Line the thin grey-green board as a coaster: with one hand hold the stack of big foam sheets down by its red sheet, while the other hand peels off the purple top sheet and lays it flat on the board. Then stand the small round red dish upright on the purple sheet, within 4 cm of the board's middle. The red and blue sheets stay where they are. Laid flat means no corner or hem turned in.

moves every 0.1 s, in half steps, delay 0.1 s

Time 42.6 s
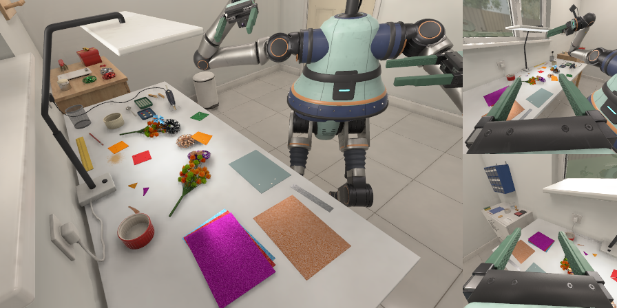C538 R501542423477530407406518529080e469576498 L589564388404507527526492596080e679611408

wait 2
R501500498
R502500496
R502502494502498501500
R503502493502496501500
R506502491502496501500
R506502490502496501500e498498488
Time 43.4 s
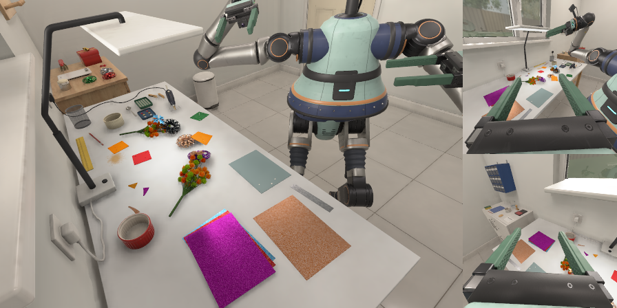C538 R501542422479530407405517527080e469576498 L589564388404507527526492596080e679611408

R507502488502496501500
R506502485503494503500
R506504485503494503500e499498493
R509504484504494502500e497496490
R509504482504494502500e497494492
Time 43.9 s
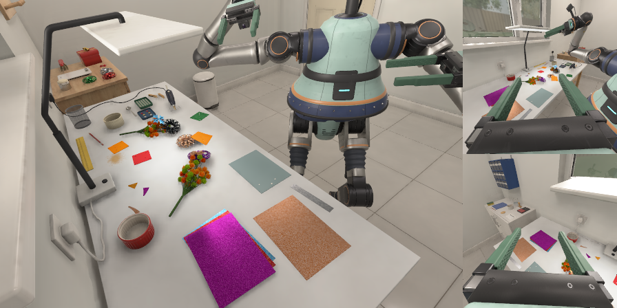C538 R503543418482532407404514523080e469575497 L589564388404507527526492596080e679611408

R508506480503492503500e500496494
R508506480505492504500e500496496 Le500502500
R508508480505492504500e498494495
R508508480503494503500e498494495
R507510477505494504500e500494494 Le500498500
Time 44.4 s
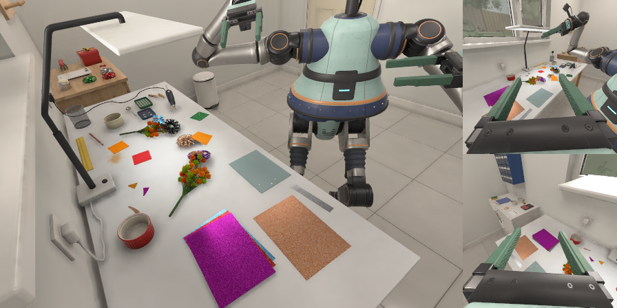C538 R505545413488536407402511517080e468573495 L589564388404507527526492596080e679611408

R505510478505494504500e496494494
R505510478506492502500e500494496 Le501500498
R505512478506494502500e502494496
R503512477505494504500e501492498 Le503498499
R503514477505494504500e502494501
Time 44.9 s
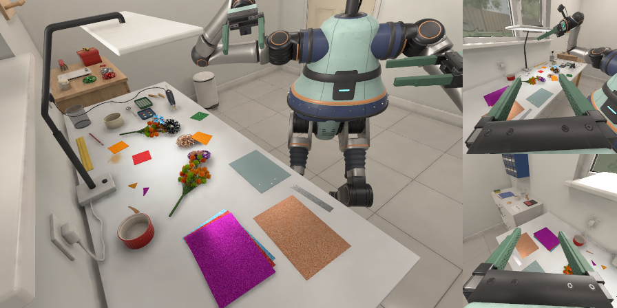C538 R507548406492540409401507511080e468570494 L589564388404507527526492596080e680611408

R500514478505494504500e502494501
R498516478506496502500e499490502 Le502498501
R497516480506496502500e503494503
R495516481503496503500e503498503
R492520482506498502500e502496505
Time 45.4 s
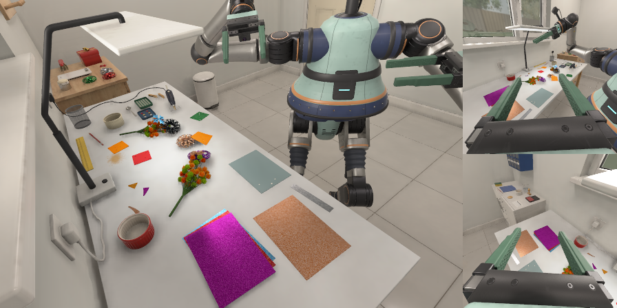C538 R506552400495545411400503507080e468568494 L589564388404507527526492596080e680611408

R492518482506498502500e500492504 Le494504500
R492518484504498502500e500496504
R490520483504498502500e501500503
R489522485504498502500e501498503
R488518487504498502500e502498505
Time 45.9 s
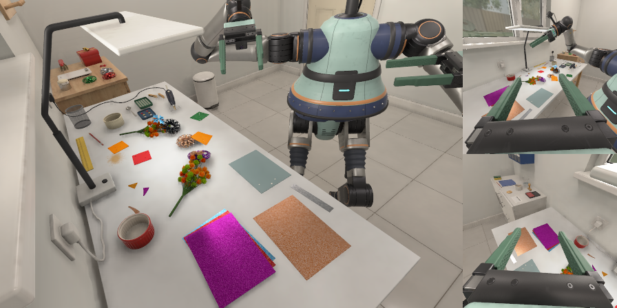C538 R504557396496548412400501505080e468567494 L589564388404507527526492596080e679611408

R488520487504498502500e503500503
R490518487504498502500e501500503
R489518489e501502503
R489516491502500501500e501502503
R489516491e501502503
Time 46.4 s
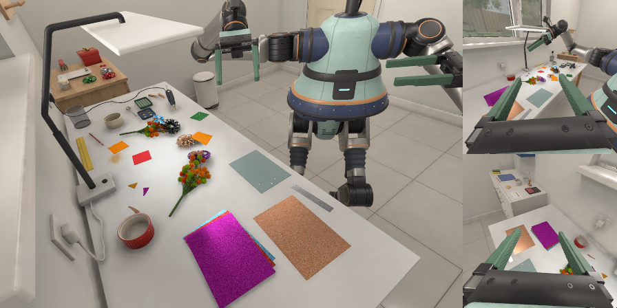C538 R501563392497551414400500503080e468568495 L589564388404507527526492596080e679611408

R490514492502498501500e501502503
R492516493e502502501
R494514493503500499500e502502501
R493510495e500500500
R493508495e500500500
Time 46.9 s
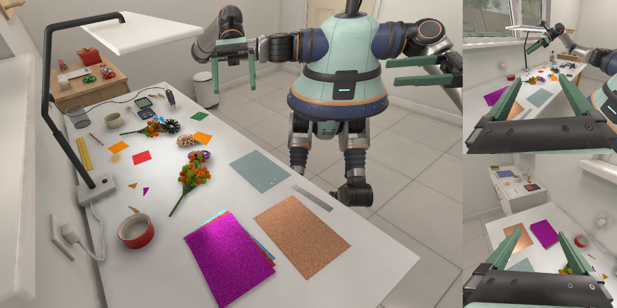C538 R499566390498552415400500503080e468568496 L589564388404507527526492596080e679611408

R495510496502500501500e499502502
R496506498e500500500
R498504499e500500500
R498502499e500502500
Re500500500
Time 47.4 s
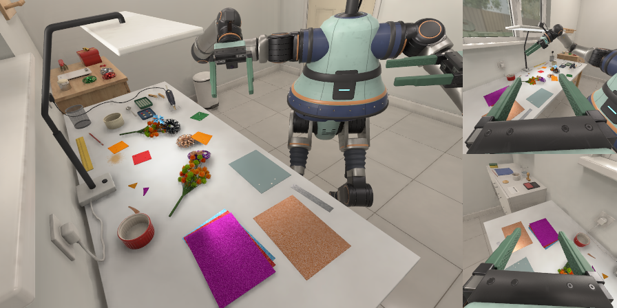C538 R497568389498553415400500503080e468568496 L589564388404507527526492596080e679611408

Re500500500
Re500500500
Re500500500
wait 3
R500506500 L500504500
R500514500e500514500 L500514500e500514500
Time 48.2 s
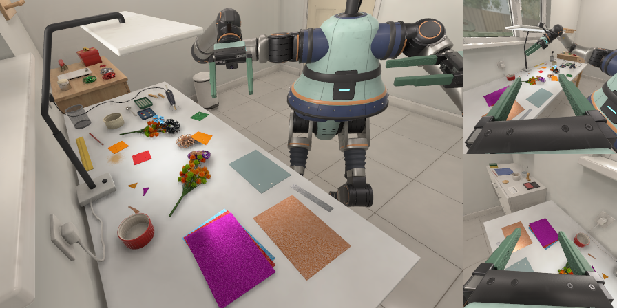C538 R497568389498553415400500503080e469568496 L589564388404507527526492596080e679611408

R500524500e501526498 L500524500e500526500
R500534500e501536498 L500534500e501534498
R500542500e500540500 L500540500e500540500
R500550500e500544504 L500550500e500548504
R500548500e500542504 L500550500e500546504
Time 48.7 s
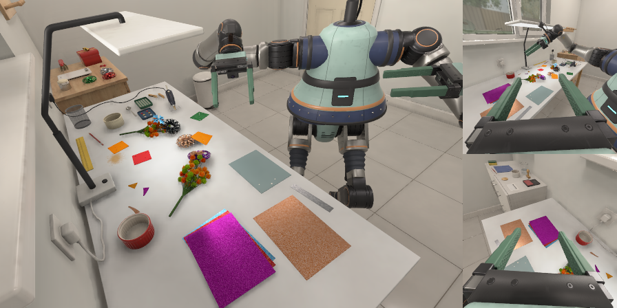C538 R497576389498553415400500503080e469576496 L589572388404507527526492596080e679619408

R500542500e499540502 L500544500e501542503
R500540500e500540500 L500540500e500540500
R500540500e500540500 L500540500e500540500
R500540500e500540500 L500540500e501540498
R500538500e500540500 L500538500e501538498
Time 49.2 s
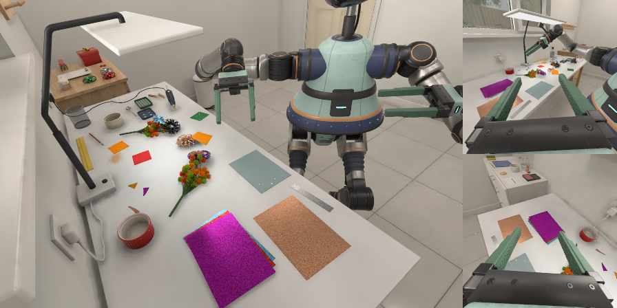C538 R497590389498553415400500503080e469589497 L589585388404507527526492596080e679633409

R500540500e500540500 L500540500e500540500
R500544500e500542500 L500544500e499542502
R498538499e500540500 L500538500e498540499
R500538500e500540500 L500538500e498538499
R500538500e500540500 L500538500e500538500
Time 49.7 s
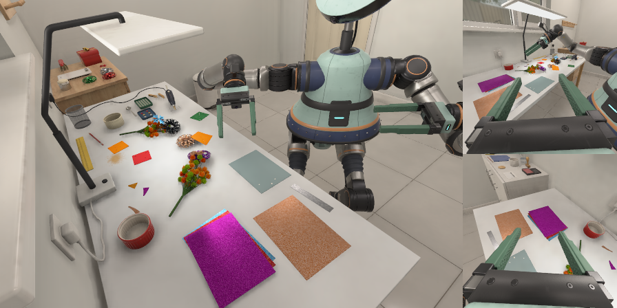C538 R497601389498553415400500503080e469600497 L589596388404507527526492596080e679644409

R500540500e500540500 L500540500e500540500
R500538500e500540500 L500538500e501538498
R500540500e500540500 L500540500e500540500
R500540500e500540500 L500540500e500540500
R500540500e500540500 L500542500e500542500
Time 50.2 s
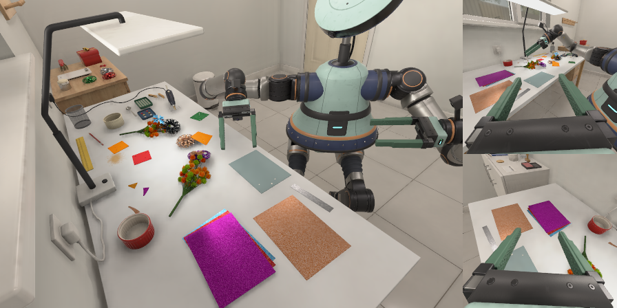C538 R497611389498553415400500503080e469609497 L589606388404507527526492596080e679653409

R500536500e501540498 L500536500e499538497
R500528500e499538493 L500526500e499532493
R500516500e500526496 L500516500e498520495
hold
L500500500
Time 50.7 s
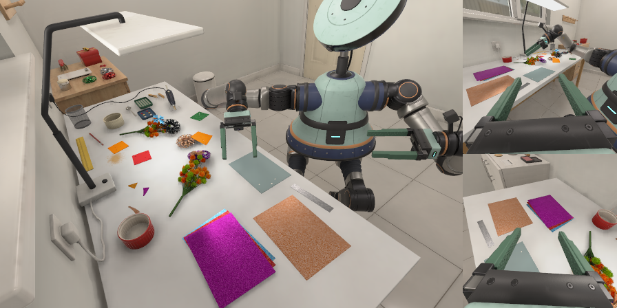C538 R497619389498553415400500503080e469619496 L589614388404507527526491596080e679662408

hold
hold
R500502500
R498504495500498500500 L497502497500498500500
R488506482502492501500 L486504488496494498500
R477510467506486502500 L472506478495488496500
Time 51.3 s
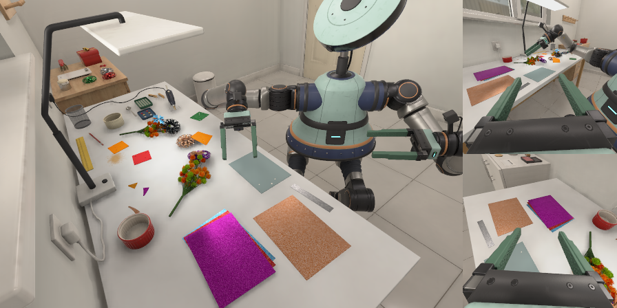C538 R497619388499553415400500501080e468619495 L588615387404508526525492596080e679662408

R464516451510478502500 L457510463491480494500
R456520439510472502500 L444514451490474494500
R451522435510472502500 L436514446489470491500
R453520436509472504500 L435514443489470491500
R451520435511472505500 L433514441487468490500
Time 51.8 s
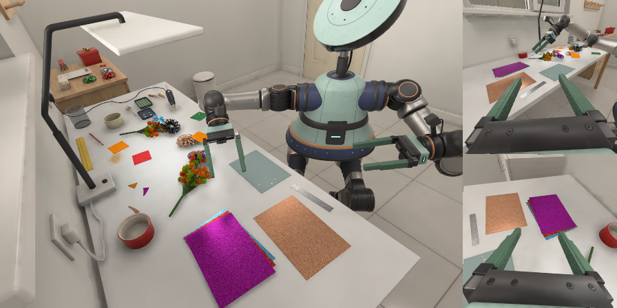C538 R487623375515560421402499481080e468619485 L576617377401514507506499600080e675659405

R451520435511472505500 L433514441487468490500
R455518441509474504500 L440512446488470493500
R457518446507478503500 L441514448488470493500
R466514456506482502500 L440514446488470493500e444490488
R476512469506488502500 L437514442489470491500e435490491
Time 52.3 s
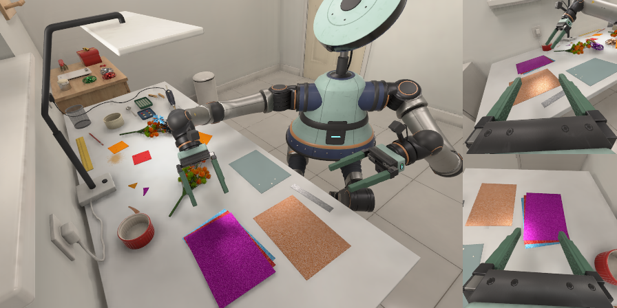C538 R474629357534568435411500454080e476616455 L556621360406522474476513596080e661653399

R485506483504494502500 L435514441487468490500
L435512441486466492500
L437512442486466492500
L438514445489468491500
L436516444489470491500
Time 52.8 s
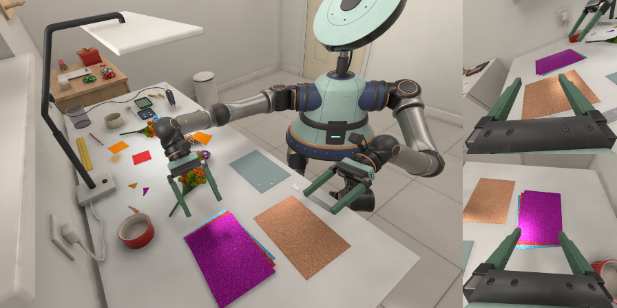C538 R472630353536569438413500450080e479614450 L541624345418524448453526585080e645650398

L437518447490474494500e419470513
L449520456491480494500e442466509
L460518466495486496500e458466507
L466518471496492498500e465468505
L467520474498494499500e467468508
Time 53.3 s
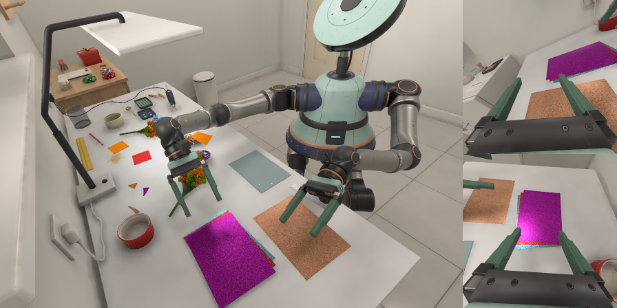C538 R471630353536570438413500450080e479614450 L526629332432523430439536571080e627641400

L467522474e466464510
L469522476e463464511
L473520481e466470514
L476516484e465472518
L487510490e478480511
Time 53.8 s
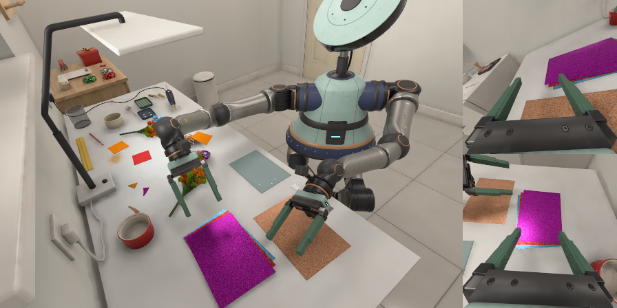C538 R471630353536570438413500450080e479614451 L516635325434523428437536569080e615631405

Le492496503
hold
hold
R503512493 L496504500496502498500
R506526485 L491508501494504500500
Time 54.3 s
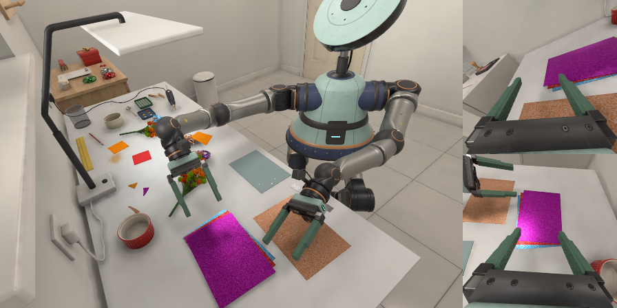C538 R472630353536569438413500450080e479615450 L515636324434523428437537569080e614630405

R507534483 L489510500496504500500e494494504
R509536484 L489508500496502500500e493490506
R507530488 L491506501496502500500e491494505
R503526493 L491508501496504500500
R502522496 L491508501494504500500
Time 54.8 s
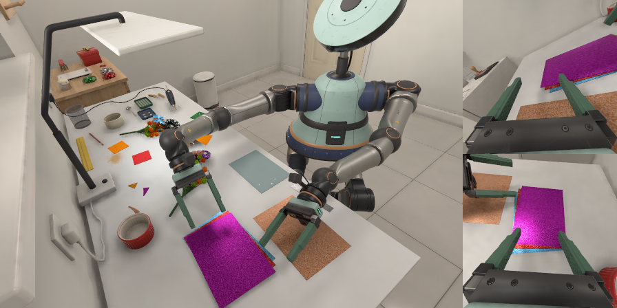C538 R473638349536570438413500450080e480618449 L512638324432519429440540569080e612629407

R501522498 L491510501496504500500
R500520500
R500518500 L500500500498500499500
R500512500
L500500500
